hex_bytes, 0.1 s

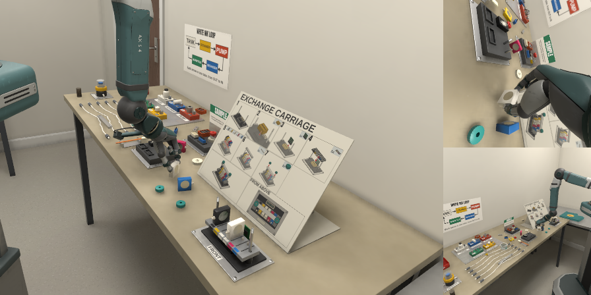R -113 491 917, 35 93 -13, 35 0 94, 22, tips 15 20 124, 15 71 125, 6 43 65. Base. Camera 541, 3 42 91, 100 -7 0

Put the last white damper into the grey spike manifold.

72C77A79482280285FEDE800800800800800800800800800800800800
